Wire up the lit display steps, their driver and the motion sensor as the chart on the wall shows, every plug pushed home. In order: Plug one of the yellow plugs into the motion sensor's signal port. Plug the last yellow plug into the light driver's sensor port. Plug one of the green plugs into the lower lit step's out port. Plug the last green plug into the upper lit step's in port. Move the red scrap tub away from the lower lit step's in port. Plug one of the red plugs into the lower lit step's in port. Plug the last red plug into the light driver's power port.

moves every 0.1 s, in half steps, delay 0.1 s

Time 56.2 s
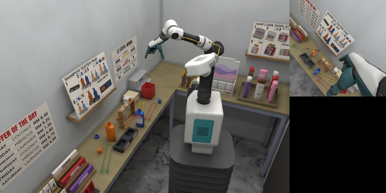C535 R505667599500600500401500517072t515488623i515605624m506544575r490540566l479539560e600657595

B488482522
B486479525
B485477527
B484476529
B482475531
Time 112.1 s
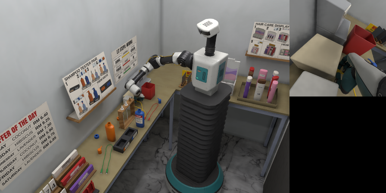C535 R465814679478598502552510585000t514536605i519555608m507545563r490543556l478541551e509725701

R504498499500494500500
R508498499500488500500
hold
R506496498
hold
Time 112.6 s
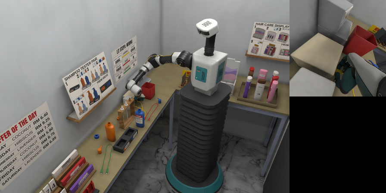C535 R466815678477597501547510588000t517535605i519555608m507545563r490543556l478541551e509723702

hold
R502498499t502514493i503487492
R498498501t501505498i501495498
Rt500499500i500501500
R500496500t500497500i500503500
R506488498t501495500i500504499
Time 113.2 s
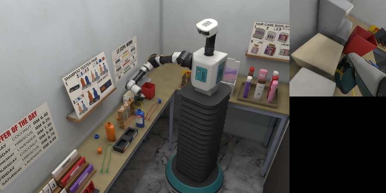C535 R466815678478597501547510588001t516534606i519556609m507545563r490543556l478541551e509724702

R513478495t501490501i499512499m500499505r500498503l500499502
R526468484t501489501i499510499m500500506r500499503l501498506
R534466477t500497500i499506500m499500506r500498506
R525476480t500502499m499500505r500499503l500499502
R511490489m500499505l500500502
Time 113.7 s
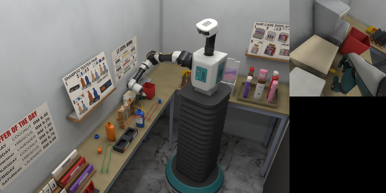C535 R470810676477597501547510588018t517523607i518567607m507545569r490542560l479539556e506716703

R503498497500500500500t500502500m500499504r500500502
hold
Rr500500502l500500502
R502494489498500501500r500500502
R507488472492500501500r500500502l501500501
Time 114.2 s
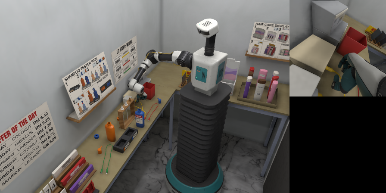C535 R471809675477597501547510588014t517527606i518567608m506544574r490541563l478539558e506714703

R516486451485500499500
R528486436480502497500r500499501
R542488423474504495500r500499501
R556492415467506493500
R574494406462510489500
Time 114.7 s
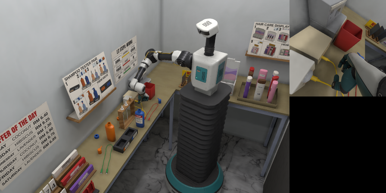C535 R476807663478597488548521585013t517527606i518567608m506544574r490540566l479539559e504711702

R589496401460516483500
R601492394456522478500
R603486393453528477500
R601476392452534473500
R595468388452540469500
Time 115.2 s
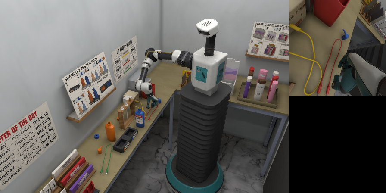C535 R499805638487590458564540565013t517527606i518567608m506544574r490540566l479539559e504709702

R583456386451546467500
R570446384451552467500
R550438388453556464500
R528432391453558464500
R507426399454558464500
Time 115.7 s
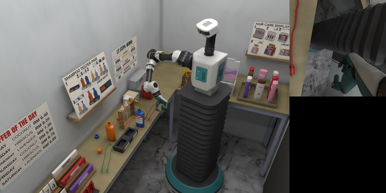C535 R518793610486570430592535516013t517527606i518567608m506544574r490540566l479539559e509716706

R489422406456560463500
R470420415456560463500
R455420425456560463500
R441422434457560460500
R430424445457560460500
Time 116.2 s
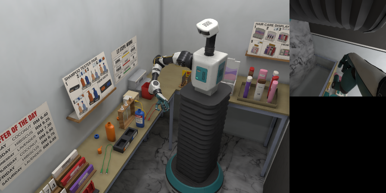C535 R514773588466550420592499460013t517527606i518567608m506544574r490540566l479539559e522731708

R421426455457560458500
R414432464457558458500
R409440472458554456500
R404446478457552454500
R402454483457552452500
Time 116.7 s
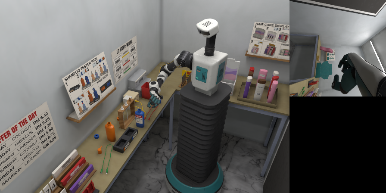C535 R493755579445540427555451432013t517527606i518567608m506544574r490540566l479539559e535750702

R402464483456550450500
R405474480457546448500
R410484471458540445500
R415492461459534443500
R420500446463528441500
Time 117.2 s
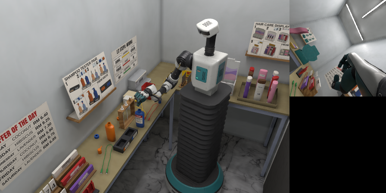C535 R469747575436542436498416446013t517527606i518567608m506544574r490540566l479539559e544768680

R422508429466524438500
R423516403473518433500
R419524387480516430500
R415534380493516430500
R415546387508518429500
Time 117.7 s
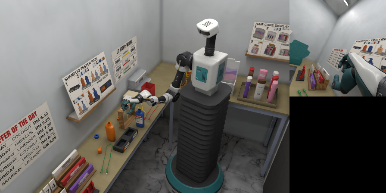C535 R450750556452557434443422474013t517527606i518567608m506544574r490540566l479539559e541775642

R426554404517524430500
R444554423522528434500
R471546440524532440500
R494532451525532448500
R516520458523530459500
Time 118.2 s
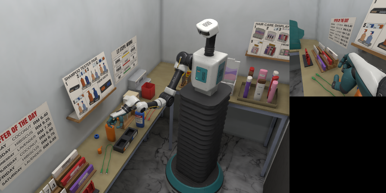C535 R434765534482584450406470484013t517527606i518567608m506544574r490540566l479539559e526759608

R526510460520526467500
R529502468514520475500
R525496476511514483500
R515496490507508491500
R507496497
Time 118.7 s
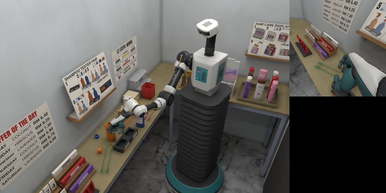C535 R439768526497594465400498501013t517527606i518567608m506544574r490540566l479539559e525746593

hold
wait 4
R504496500
hold
hold
R504496500
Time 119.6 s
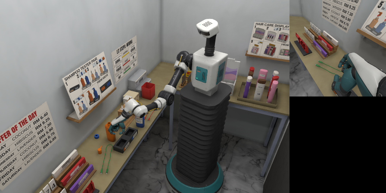C535 R440768525498594467400499502013t517527606i518567608m506544574r490540566l479539559e525745592

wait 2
B503501500
B511502500
B521504499
B530505499
B537507499
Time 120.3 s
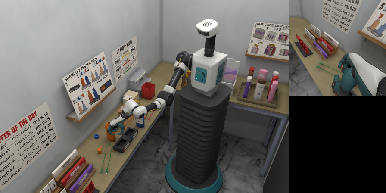C535 R438768522498594466400499503013t517527606i518567608m506544574r490540566l479539559e523744588

B541507499
B540507499
B536507499
B530506499
B522504500
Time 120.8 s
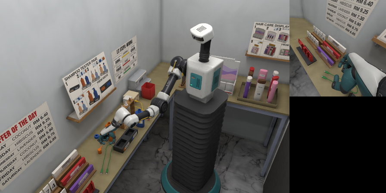C535 R426769503499594467400499503013t517527606i518567608m506544574r490540566l479539559e512745571

B512502500
hold
hold
hold
hold
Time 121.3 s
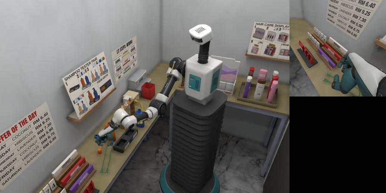C535 R424768501498594466400499503013t517527606i518567608m506544574r490540566l479539559e509745567

hold
R501500497
R502506499e498510501
R505520502e498526501
R505540502e498542501
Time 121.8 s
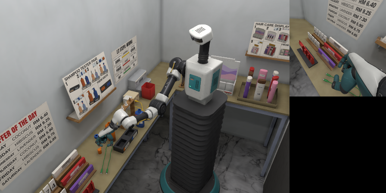C535 R424770500498594467400499503013t517527606i518567608m506544574r490540566l479539559e509745566

R504552500e498550501
R502554499e498550501
R502546499e498548501
R503536501e497546499
R503536501e497546499
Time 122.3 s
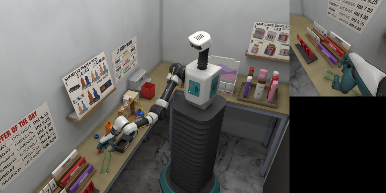C535 R424783500498594467400499503013t517527606i518567608m506544574r490540566l479539559e509757567

R504536500e497546497
R504532499e497546497
R504520499e496542495
hold
hold
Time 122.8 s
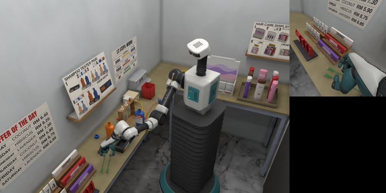C535 R424792500498594467400499503013t517527606i518567608m506544574r490540566l479539559e509769566

hold
hold
R503500501
hold
R499518503
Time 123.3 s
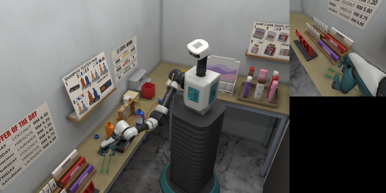C535 R424791500498594467400499503013t517527606i518567608m506544574r490540566l479539559e509769566

R495548504502500499500
R493568505
R491562503502500499500
R493552505
R495538504
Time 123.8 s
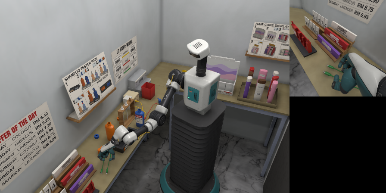C535 R422804501499595468400500503013t517527606i518567608m506544574r490540566l479539559e508771568

R501524502
hold
hold
hold
R500512483t500502500i500498500
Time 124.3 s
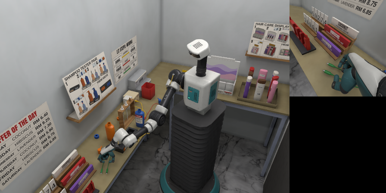C535 R421808501499595468400500503013t517527606i518567608m506544574r490540566l479539559e508771568

R498526467t500503499i500497499
R498534460t500503500i500497500
R499532468t500502499i500498499
R502530482t500501500i500499500
R504526494t500501499i500497499m500500499r500500499
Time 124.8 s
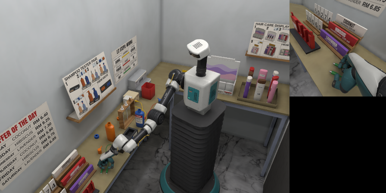C535 R420816494499595468400500503009t517530606i518564607m506544574r490540566l479539559e505764564

R504516500t500499501i500500501m500500501r500500501
R505506502t501502499i501497499m500500499r500500499l500500499
R509500501t500500501i500500501m500500501r500500501l500499500
R513502501
R513504500502500499500l500500501
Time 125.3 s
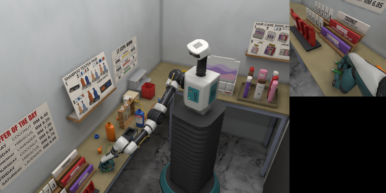C535 R421819494499595468400500503007t518531606i518563607m506543574r490540566l479539559e505763563

R511506500i499501500
R507510502i499501501
R504506500i500501500
R503502501
hold
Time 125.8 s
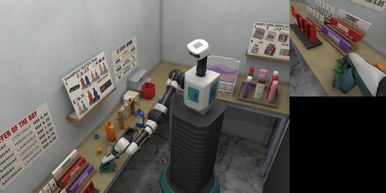C535 R422821494499595469400500503008t517531606i518564608m506543574r490540567l479539560e506764563

hold
hold
Rt500505500i500495500
R503498501
Ri500495500
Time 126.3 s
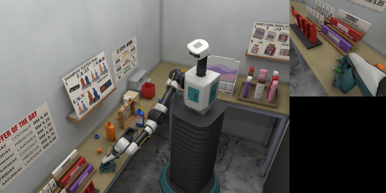C535 R422821494499595469400500503005t517533606i518562608m506543574r490540567l479539560e506764563

Ri501495500
Rt500497500i500497500
Rt500500499i500497499m500500499r500500499l500500499
Rt501504497i501495497m500500497r500500497l501500497
Rt501508496i501493496
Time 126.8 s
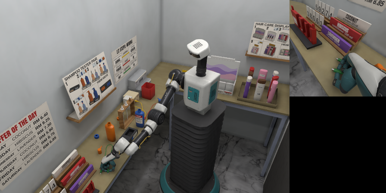C535 R422821494499595469400500503002t517534606i518558608m506543574r490540566l479539559e506764563

Rm500500497r500500497l501500497
Rt500506498i501495498m500500497r500500497l501500497
Rt500503499i500497499m500500497r500500497
Rm500500497r500500497l500500498
Rm500500497r500500497l500500498
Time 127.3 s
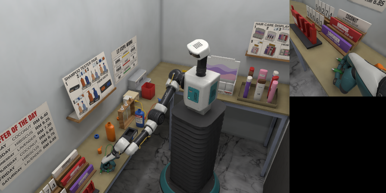C535 R422821494499595469400500503000t518535605i519557607m506544569r490540561l480539555e506764563

R503494501t501506498i501495498m500500497l500501498
R503486501t501508497i501493497m500500497r500501498
R504472499l500501499
R505458496497500499500t501508496i502492496m500501498r499501498l500501499
R508446493493498494500l500501499
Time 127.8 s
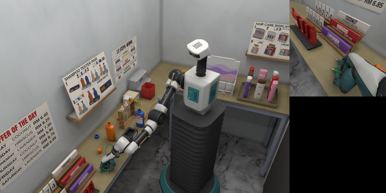C535 R422818494499595469400500503000t518536606i518557608m506544564r491540558l479540552e506764563

R512432487489498487500r500501499l500501499
R514416480482494479500i501492496m500501499
R518402474474492476500
R520388473469488473500t501509495i500491495r499501499
R523378470466484472500t501511494i501489494
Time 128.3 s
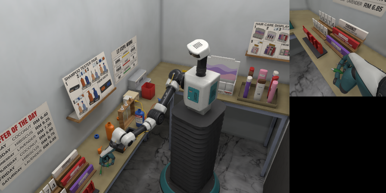C535 R426799488515588455401515498000t518536606i519557608m506545563r490541557l478542551e505764563

R521370471465482475500t502513493i502488493r499501499
R519368470468482476500t502515492i503486492r500501499
R508368476473486480500t502517490i503485490
R495364481477488485500t503518489i502483489
R481364490481490490500
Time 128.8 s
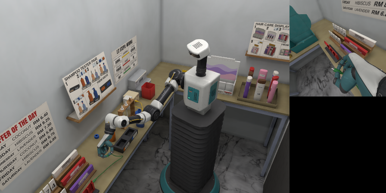C535 R430767481538568438408532478000t518536606i519556607m506545563r490543556l478542551e498755563

R471366498483494496500
R463370503485498499500t502514492i503487492
R459372505486502503500t501510495i502491495m500500499r500501499l500501499
R459370505485504506500t501508496i502493496
R463372505484506508500
